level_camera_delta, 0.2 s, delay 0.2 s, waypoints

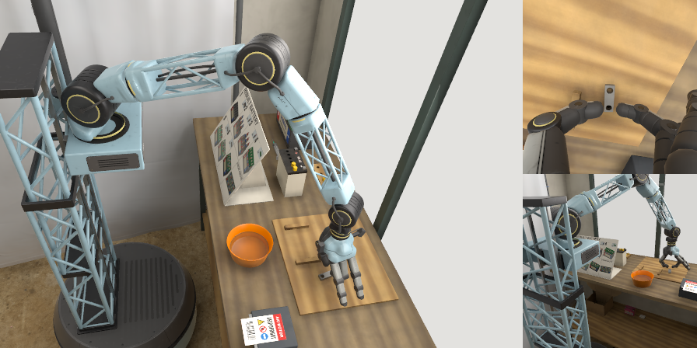R 309 1120 769, 2 100 -4, 42 -4 -91, 19, tips 0 -22 158, 30 125 157, 0 20 160, -30 125 157. Base. Camera 1168, 5 68 73, 100 -8 0

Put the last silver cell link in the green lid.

R500504499500499500500t500500500i500500501m500500500r500500500 B500500500
